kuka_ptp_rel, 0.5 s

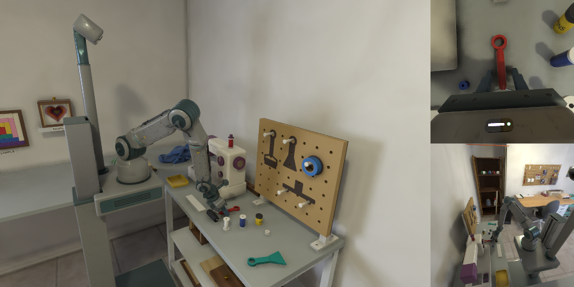R joints 67 55 23 129 -20 -21 145, 429 -253 18, 53 0 -85, -1 -100 -1, 44. Torso joints 601. Base. Camera -166 -1123 722, 50 81 -31, 85 -52 1

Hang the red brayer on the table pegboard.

PTP_REL {A1 -0.02, A2 0.07, A3 0.02, A4 -0.05, A5 -0.01, A6 0.01, A7 0.00}
GRIP(0.2)
